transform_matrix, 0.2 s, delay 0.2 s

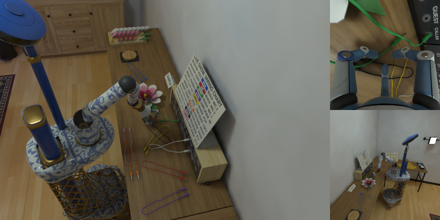R 536 19 40, 54 -19 -82, 9 -95 28, 35, tips 0 -26 133, 22 13 133, -22 13 133. Base. Camera -65 -997 1430, 38 56 -74, 86 -52 5
matrix: 0.839 0.091 0.536 0.536 0.227 -0.955 -0.193 0.019 0.494 0.284 -0.822 0.040; gripper: 0.035; thumb: 0.000 -0.026 0.133; index: 0.022 0.013 0.133; middle: -0.022 0.013 0.133
base: 0.000 0.000 0.000

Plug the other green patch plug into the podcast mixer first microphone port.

matrix: 0.830 0.117 0.545 0.567 0.249 -0.953 -0.174 0.001 0.499 0.280 -0.820 0.036; gripper: 0.027; thumb: 0.000 -0.022 0.132; index: 0.019 0.011 0.132; middle: -0.019 0.011 0.132
